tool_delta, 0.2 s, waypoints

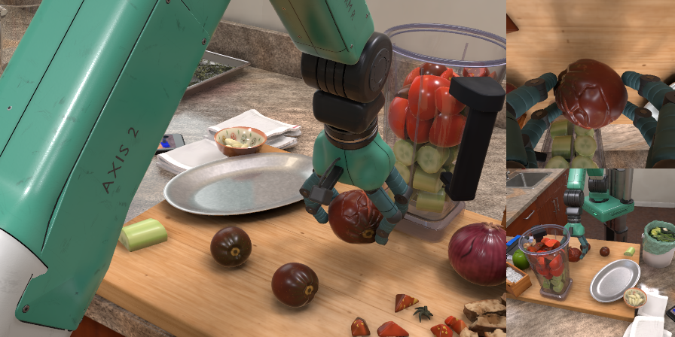R 154 441 726, 20 93 33, -85 0 52, 66, tips 19 -42 147, 18 40 147, -18 40 147, -18 -40 147. Camera 1455, 2 46 89, 100 -4 0

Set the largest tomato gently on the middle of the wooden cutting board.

R512495520500500500485t500503500i500495499m500495499r500507500
